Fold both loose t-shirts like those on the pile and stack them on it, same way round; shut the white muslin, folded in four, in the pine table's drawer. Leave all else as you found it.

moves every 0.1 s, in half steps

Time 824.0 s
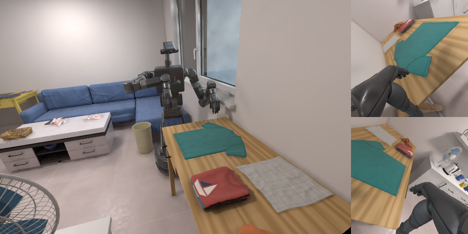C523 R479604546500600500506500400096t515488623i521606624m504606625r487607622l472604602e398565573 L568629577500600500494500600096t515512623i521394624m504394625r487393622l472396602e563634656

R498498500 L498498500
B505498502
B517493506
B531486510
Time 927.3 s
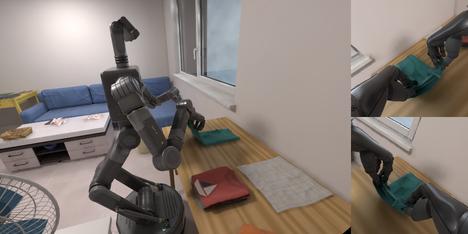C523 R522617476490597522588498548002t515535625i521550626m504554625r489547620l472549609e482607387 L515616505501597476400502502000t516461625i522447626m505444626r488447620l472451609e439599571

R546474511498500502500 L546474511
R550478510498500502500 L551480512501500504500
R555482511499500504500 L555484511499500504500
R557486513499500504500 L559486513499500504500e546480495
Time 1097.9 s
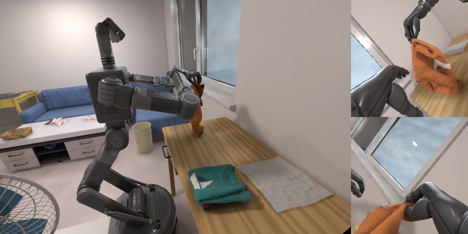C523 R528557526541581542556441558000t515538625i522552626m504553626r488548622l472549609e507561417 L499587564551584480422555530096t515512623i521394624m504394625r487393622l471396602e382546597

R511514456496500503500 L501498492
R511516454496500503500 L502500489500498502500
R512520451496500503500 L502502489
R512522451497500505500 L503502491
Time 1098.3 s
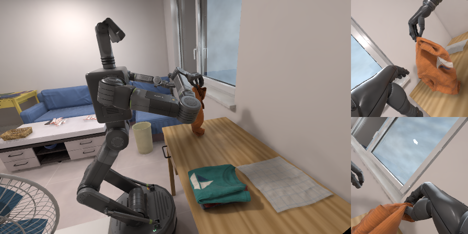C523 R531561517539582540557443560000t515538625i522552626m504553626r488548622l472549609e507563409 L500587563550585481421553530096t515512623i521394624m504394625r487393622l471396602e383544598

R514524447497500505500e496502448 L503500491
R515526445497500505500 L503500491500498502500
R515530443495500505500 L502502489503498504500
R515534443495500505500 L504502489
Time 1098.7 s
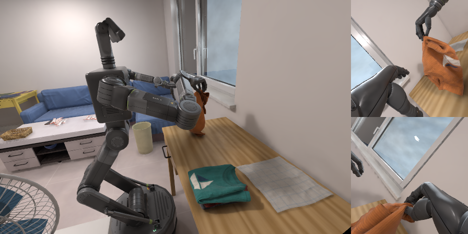C523 R534567507537585538559447561000t515538625i522552626m504553626r488548622l472549609e505564397 L500588562549585482420552529096t515512623i521394624m504394625r487393622l471396602e385541598

R515536443495500505500 L504502489500498502500
R517540441495500505500 L504502489500498502500
R517542443495498505500 L504502487500498502500
R517546441495498505500 L504502487502498502500
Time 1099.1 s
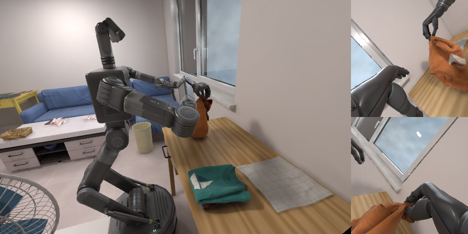C523 R537576495534587535560451563000t515538625i522552626m504553626r488548622l472549609e502566386 L501589560548586482419551529096t515512623i521394624m504394625r487393622l471396602e388538599

R515552441495498505500e479504443 L504502487503498504500
R515554443495498505500e477502445 L504502487
R515556443495498505500e476502449 L504502487500498502500
R517556445497498505500e474502453 L504502489500498502500
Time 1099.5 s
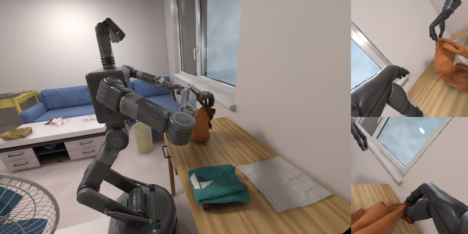C523 R540587484531590532561456566000t515538625i522552626m504553626r488548622l472549609e497567375 L502589558547587484418549528096t515512623i521394624m504394625r487393622l471396602e391536599

R515560445495498505500 L504504489
R515560445495498505500 L506502489500498502500
R515558445495498505500 L506502487501498504500
R516558447495498505500 L504502487
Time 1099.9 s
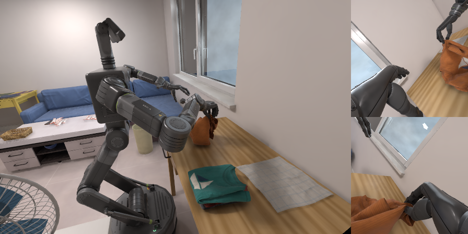C523 R544599473527592529561460568000t515538625i522552626m504553626r488548622l472549609e492567366 L503591556545588485416547527096t515512623i521394624m504394625r487393622l471396602e394536599

R514558449495498505500 L504502489502498502500
R514558451495498505500 L504502489502498502500e514494500
R513558453495498505500 L504502489500498502500e516492499
R511556456495498505500 L504502489500498502500e514490500
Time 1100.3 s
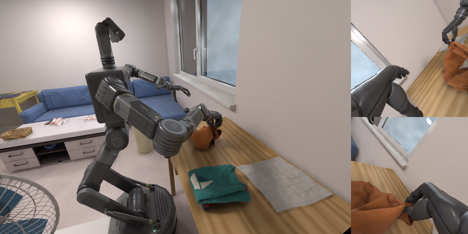C523 R547612463523594526561465571000t515538625i522552626m504553626r488548622l472549609e488567362 L504591554544589486415546527096t515512623i521394624m504394625r487393622l471396602e396535600

R513556455495500505500 L503504491
R514552459495500505500 L505500491500498502500
R510552462495498505500 L503502491
R510548464497498505500 L503502491500500502500
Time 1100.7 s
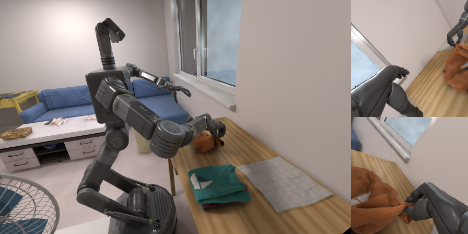C523 R549623454520595523562469572000t515538625i522552626m504553626r488548622l472549609e487567359 L505592553543589486414545525096t515512623i521394624m504394625r487393622l471396602e399534600

R510548464496500503500 L503502491502500502500
R509546468496500503500 L503502493502498502500e518488497
R508544472494498503500 L503502493500498502500
R508540474494498503500 L503500493
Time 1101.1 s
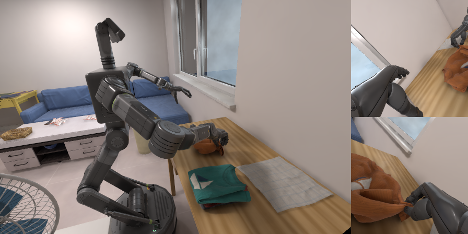C523 R551633448518596521562473573000t515538625i522552626m504553626r488548622l472549609e487567359 L506593551542590488414544525096t515512623i521394624m504394625r487393622l471396602e401532600

R506534477496500503500 L501502494500500502500
R505530479498500502500 L501500494
R502518488
L500498498
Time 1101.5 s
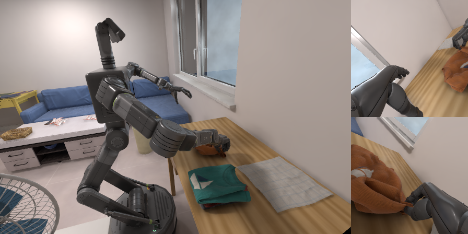C523 R552639444516597519562475574000t515538625i522552626m504553626r488548622l472549609e487566360 L506594550541590488413543525096t515512623i521394624m504394625r487393622l471396602e403532600

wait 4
R498500500 L500498500
hold
hold
L498498500
hold
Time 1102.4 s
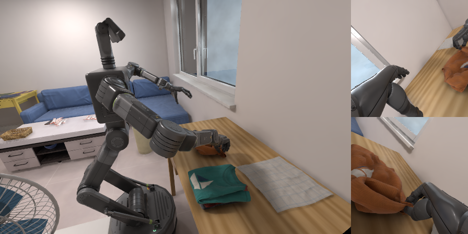C523 R552640444516597519562475574000t515538625i522552626m504553626r488548622l472549609e487567360 L506594551541590488413543525096t515512623i521394624m504394625r487393622l471396602e403532600

hold
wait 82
R502504498498500502500t504532485i497481492m501490495
R503508495496500503500t502520491i498492496m500499497r499508501l498507501
R505514495495500505500t500494499i499512500m500511499r499524502l498519502e516488512
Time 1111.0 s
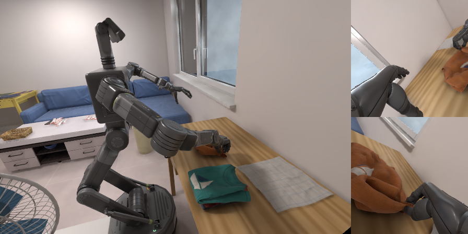C523 R553641444515597517563477575001t515538624i521553626m504555626r487551622l471552610e488566361 L506594551541590488413543525096t515512623i521394624m504394625r487393622l471396602e403532600

R505516495495500505500t500476501i500522500m500523501r498533501l500531500
R505514495495500505500t500472501i499524500m500519500r500522499
R503510495494500503500t500478500i500518499m500514500r502509498l502515498
R502506498t500492499i500510499m500508499r502504498l502506499
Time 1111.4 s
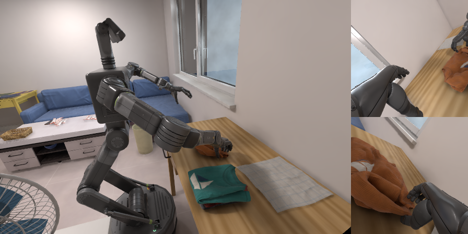C523 R554644443512598514563482575049t515513625i521578626m504576625r487577622l472581610e491565363 L506594551541590488413543525096t515512623i521394624m504394625r487393622l471396602e403532600

Rt500499499i500504499
Rt500501500
hold
hold
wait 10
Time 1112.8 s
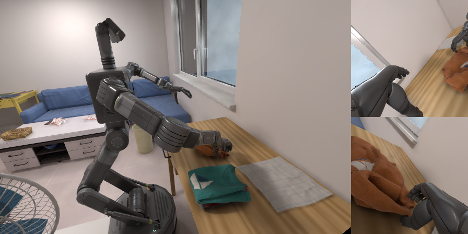C523 R554644443512598513563482575052t515513624i521581625m504580625r488581621l473583609e491565363 L506594551541590488413543525096t515512623i521394624m504394625r487393622l471396602e403532600

R502484500
R502470500500502502500
R504460501500504500500
R504458501500506500500
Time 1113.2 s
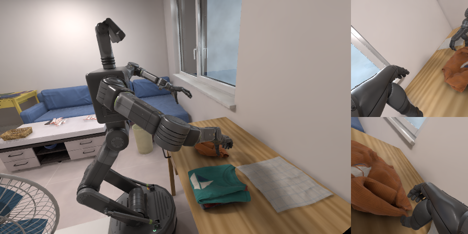C523 R554639443512598513565482574052t515513624i521581625m504580625r488581621l473583609e491563362 L506594551541590488413543525096t515512623i521394624m504394625r487393622l471396602e403532600

R506456501500506500500
R507456503500506500500
R507462507500508500500
R508466509500510500500
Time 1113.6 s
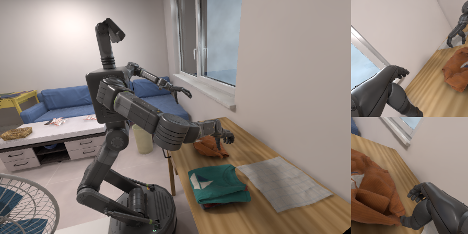C523 R556631444512598512569482571052t515513624i521581625m504580625r488581621l473583609e490561361 L506594551541590488413543525096t515512623i521394624m504394625r487393622l471396602e403532600

R509468517500512500500
R508468525500514502500
R507472533498518502500
R506474538498520502500
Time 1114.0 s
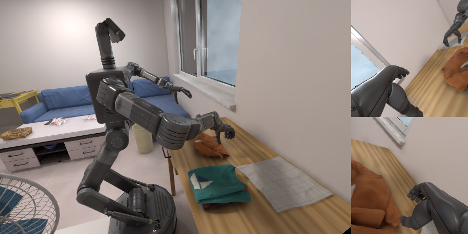C523 R558625449512599510576484563052t515513624i521581625m504580625r488581621l473583609e492562363 L506594551541590488413543525096t515512623i521394624m504394625r487393622l471396602e403532600

R505478542498520502500
R505482542498520502500
R504490540498518502500e523506543
R504494536498518502500
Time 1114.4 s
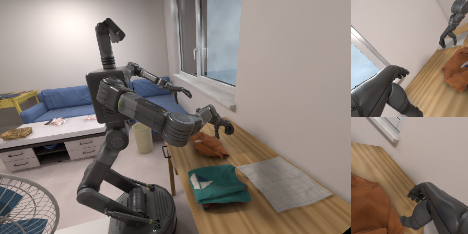C523 R559622458512599508584486552052t515513624i521581625m504580625r488581621l473583609e496565371 L506594551541590488413543525096t515512623i521394624m504394625r487393622l471396602e403532600

R503498534498516502500
R501502532498516502500
R501506530498516502500
R501506528498514502500
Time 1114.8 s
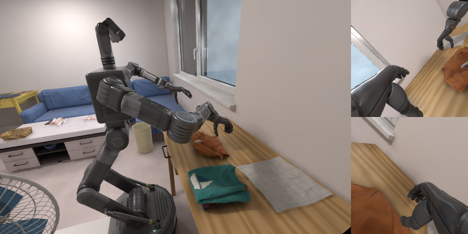C523 R559623465510599505590488542052t515513624i521581625m504580625r488581621l473583609e499567379 L506594551541590488413543525096t515512623i521394624m504394625r487393622l471396602e403532600

R500508526498514502500
R500508524498512502500
R500510522498512502500
R499508518498510502500
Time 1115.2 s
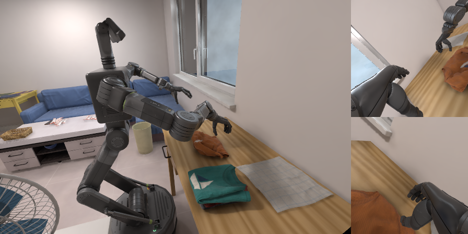C523 R560625470509600503594491534052t515513624i521581625m504580625r488581621l473583609e501570386 L506594551541590488413543525096t515512623i521394624m504394625r487393622l471396602e403532600

hold
R498500502
hold
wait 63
L500498498500498500500
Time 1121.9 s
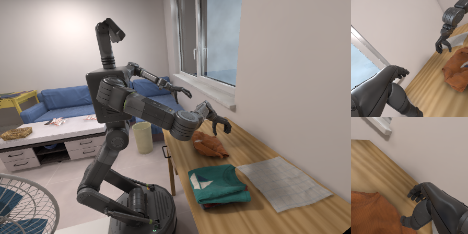C523 R559626471508600503594491533052t515513624i521581625m504580625r488581621l473583609e501570388 L506594551541590488413543525096t515512623i521394624m504394625r487393622l471396602e403532600

L499498504
L496498513502494502500
L494500527504490501500e486494500
L494500537504484499500e484500499
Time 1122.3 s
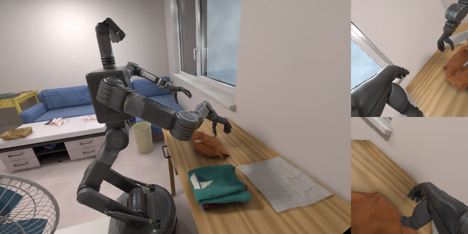C523 R560626471508600503594491533052t515513624i521581625m504580625r488581621l473583609e501570388 L506594554541591490412542522096t515512623i521394624m504394625r487393622l471396602e401532600

L492502550504480499500e472504501
L488504561502476502500e464512500
L483504568502472502500e461516496
L479508572502468502500e459522495
